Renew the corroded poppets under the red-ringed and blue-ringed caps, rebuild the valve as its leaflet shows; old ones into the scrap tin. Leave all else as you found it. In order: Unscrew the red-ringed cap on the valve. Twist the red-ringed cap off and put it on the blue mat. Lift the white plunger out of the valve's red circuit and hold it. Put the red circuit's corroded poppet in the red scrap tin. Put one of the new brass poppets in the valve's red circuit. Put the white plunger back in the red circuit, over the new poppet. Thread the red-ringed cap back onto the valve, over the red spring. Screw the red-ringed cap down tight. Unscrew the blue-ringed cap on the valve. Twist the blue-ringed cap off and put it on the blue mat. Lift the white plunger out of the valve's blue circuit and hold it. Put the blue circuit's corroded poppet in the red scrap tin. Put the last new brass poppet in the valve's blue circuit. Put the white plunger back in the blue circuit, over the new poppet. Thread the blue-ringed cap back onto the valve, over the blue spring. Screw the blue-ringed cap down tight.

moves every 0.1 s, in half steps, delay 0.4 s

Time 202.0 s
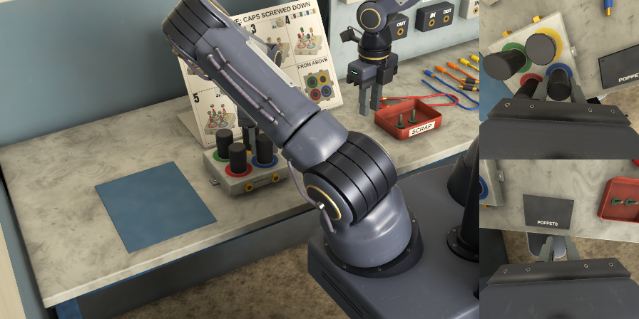C535 R566683549500600500579500561024e613568521 L506702542500600500600500502042e482600481

L502502498500444500500
L502500498500416502500
L502498498500394500500
L502498498500386500500
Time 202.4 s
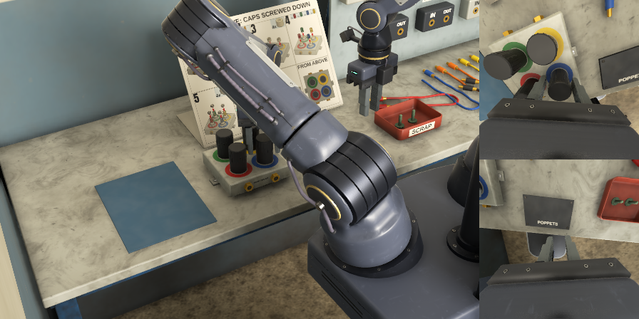C535 R566683549500600500579500561024e613568521 L506703542500600500600500505050e482600481

L500498498500382500500
L502498500500384500500
L502498500500384500500
L502498500500386500500
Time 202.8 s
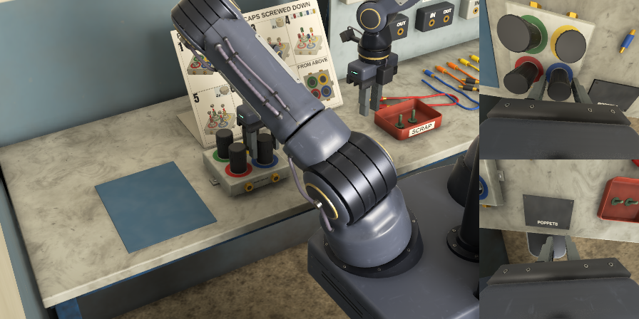C535 R566683549500600500579500561024e613568521 L506703542500600500569500572050e487595483

L500498498498384500500
L500498498500384500500
L502498498500384500500
L502498498500384500500
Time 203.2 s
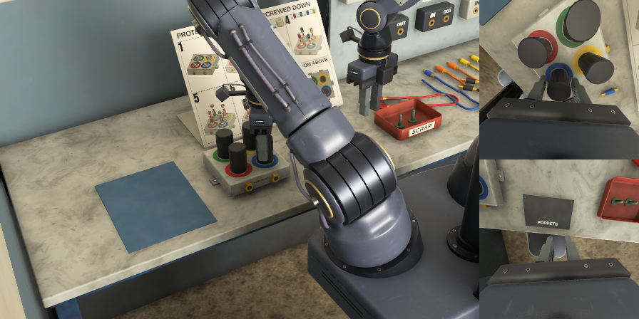C535 R566683549500600500579500561024e613568521 L506703542500600500492500600050e494591485

L502498498500384500500
L502498500500384500500
L502498498500384500500
L500500498500386500500
